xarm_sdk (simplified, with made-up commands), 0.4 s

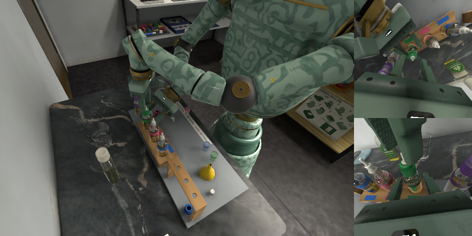R 505 -85 78, 87 16 -47, 19 -98 1, 54. L 506 -84 167, 0 0 -100, 66 75 0, 41. Base. Camera 645 369 607, -35 -57 -74, -88 47 6
right.set_servo_cartesian([505.1, -85.0, 78.1, 179.3, -61.9, 11.6])
right.set_gripper_position(418)
left.set_servo_cartesian([505.5, -84.2, 167.3, -179.9, 0.0, 138.6])
left.set_gripper_position(313)
base.move(0.0, 0.0, 0.0)

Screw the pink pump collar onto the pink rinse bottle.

right.set_servo_cartesian([478.9, -91.9, 90.5, 179.3, -61.9, 11.6])
left.set_servo_cartesian([505.8, -84.0, 169.0, -180.1, -0.1, 184.3])
